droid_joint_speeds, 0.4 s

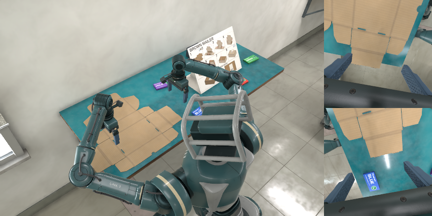R joints 103 42 -78 92 101 -111 -37, 470 -214 177, -1 -1 -100, 100 0 -1, 110. L joints 102 41 -77 92 100 -111 -37, 470 207 176, -1 1 -100, -100 1 1, 110. Torso joints 246. Base. Camera -269 511 1128, 54 -45 -71, -64 -77 0

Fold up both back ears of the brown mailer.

[0.00, 0.00, 0.00, 0.00, 0.00, 0.00, 0.00, 0.00, 0.00, 0.00, 0.00, -0.01, 0.00, 0.00, 0.00, 0.00, 0.000, 0.039, 0.071, -0.023]
